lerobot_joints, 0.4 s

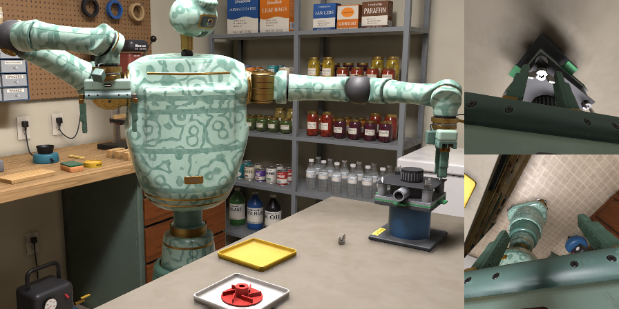R joints 145 54 -123 124 -93 101 -151, 362 -241 332, 0 0 -100, 0 -100 0, 110. L joints 92 71 -88 51 -124 108 14, 445 651 190, 0 -1 -100, 93 -38 0, 39. Torso joints 373. Base. Camera 1692 -227 493, -96 22 -18, 22 98 0
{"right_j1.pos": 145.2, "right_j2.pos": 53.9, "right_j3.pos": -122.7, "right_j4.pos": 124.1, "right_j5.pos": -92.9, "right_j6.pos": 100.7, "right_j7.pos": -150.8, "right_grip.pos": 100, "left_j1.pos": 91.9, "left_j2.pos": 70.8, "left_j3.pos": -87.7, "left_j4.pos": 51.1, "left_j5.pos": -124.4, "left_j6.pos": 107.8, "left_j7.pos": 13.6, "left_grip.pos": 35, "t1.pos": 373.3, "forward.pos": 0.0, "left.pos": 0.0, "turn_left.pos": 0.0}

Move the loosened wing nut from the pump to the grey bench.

{"right_j1.pos": 145.2, "right_j2.pos": 54.0, "right_j3.pos": -122.8, "right_j4.pos": 124.1, "right_j5.pos": -93.0, "right_j6.pos": 100.7, "right_j7.pos": -150.9, "right_grip.pos": 100, "left_j1.pos": 93.6, "left_j2.pos": 70.8, "left_j3.pos": -88.1, "left_j4.pos": 51.3, "left_j5.pos": -125.7, "left_j6.pos": 109.7, "left_j7.pos": 12.9, "left_grip.pos": 30, "t1.pos": 373.4, "forward.pos": 0.0, "left.pos": -0.1, "turn_left.pos": 0.0}
